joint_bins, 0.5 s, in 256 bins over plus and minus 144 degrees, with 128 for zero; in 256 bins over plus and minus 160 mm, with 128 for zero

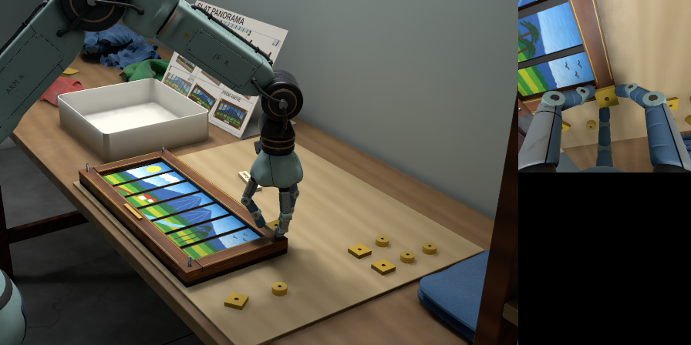R joints 25 27 90 6 54 16, 469 -220 874, -1 1 -100, 72 -69 -1, 34, tips 0 -24 147, 22 13 146, -22 13 147. Torso joints 177. Base. Camera -246 -1220 1561, 51 75 -43, 83 -55 2

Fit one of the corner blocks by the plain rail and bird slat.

128 129 128 128 127 128 35 128 128 128 128 128 128 128 128 128 128 128 128 128
